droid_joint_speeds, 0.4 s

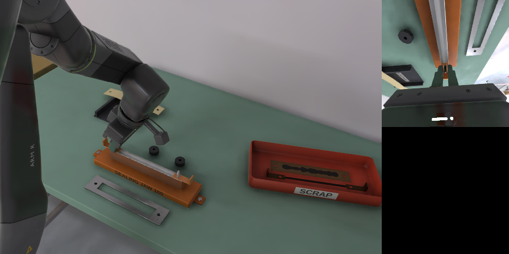R joints 47 30 97 32 53 -100, 379 -286 66, 36 24 -90, -56 83 0, 10. Torso joints 374. Camera -251 -117 666, 66 -40 -64, -48 -88 6

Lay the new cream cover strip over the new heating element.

[-0.02, -0.16, -0.11, -0.10, 0.22, 0.19, 0.91, 0.000]
